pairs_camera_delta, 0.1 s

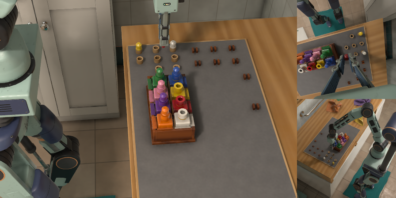R 44 -179 1322, 1 65 76, -9 -76 65, 17. Base. Camera 1037, 0 -65 -76

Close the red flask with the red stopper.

position x=+11 y=+27 z=-42 rotation rx=-0.4 ry=+0.0 rz=+0.2 grip=-7
